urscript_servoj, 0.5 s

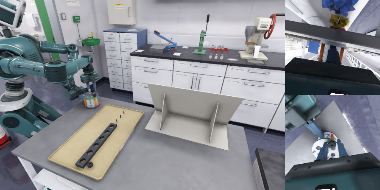R joints 88 46 -96 110 -94 84 135, 426 -177 100, 0 0 -100, 94 34 0, 29. L joints 82 -3 -133 103 -19 -54 -59, 376 -175 25, 53 -75 -39, 82 57 1, 0. Torso joints 378. Base. Camera 387 -1202 592, 33 81 -49, 92 -38 -2
servoj([1.5276, 0.8004, -1.6688, 1.9183, -1.6436, 1.4584, 2.3501]) # right
rq_move(187) # right
servoj([1.4321, -0.0607, -2.3197, 1.7925, -0.3251, -0.9470, -1.0238]) # left
rq_move(255) # left
set_torso([0.378])
set_base([0.000, 0.000, 0.0000])

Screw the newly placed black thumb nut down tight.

servoj([1.5439, 0.7923, -1.6905, 1.9072, -1.6330, 1.4512, 1.3019]) # right
servoj([1.4265, -0.0683, -2.3304, 1.7764, -0.2993, -0.9227, -1.0260]) # left
rq_move(254) # left
set_base([0.000, 0.000, -0.0001])
